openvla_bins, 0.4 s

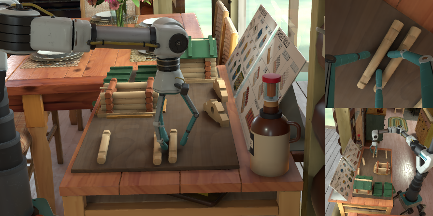R 24 90 1439, 4 94 35, -100 2 5, 45, tips 0 -29 199, 25 15 199, -25 15 199. Base. Camera 620, -4 -94 -35

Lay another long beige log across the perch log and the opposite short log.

128 128 128 128 128 128 56 128 131 130 125 126 129 131 126 129 128 128 128
